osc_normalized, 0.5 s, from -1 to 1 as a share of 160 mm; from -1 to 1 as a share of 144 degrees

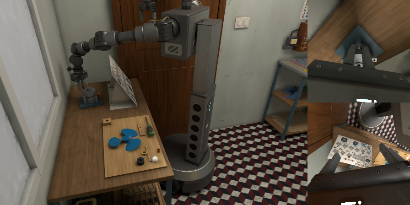R 312 44 534, -1 0 -100, -97 24 1, 110. L 651 430 105, 0 0 -100, -13 -99 0, 20. Base. Camera -556 1379 842, 45 -73 -52, -85 -52 -2

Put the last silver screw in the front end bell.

[0.000, 0.000, 0.000, 0.000, 0.000, 0.000, -1.00, -0.368, 0.075, 0.511, 0.000, 0.000, 0.000, 0.55, 0.000, 0.000, 0.000]
